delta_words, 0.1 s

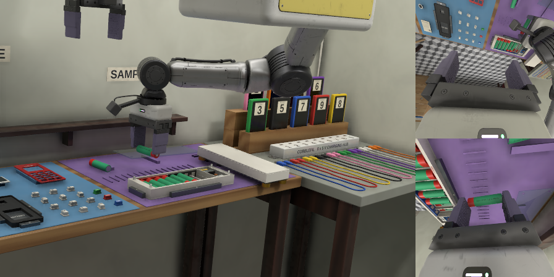R -113 337 1357, 0 100 0, -75 0 67, 64. L -225 72 1202, 0 100 0, 68 0 73, 94. Base. Camera 405, 2 22 98, 100 -9 0

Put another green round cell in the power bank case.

R right 55 down 1 near 28 cw 3 close 10 L right 0 B500500500
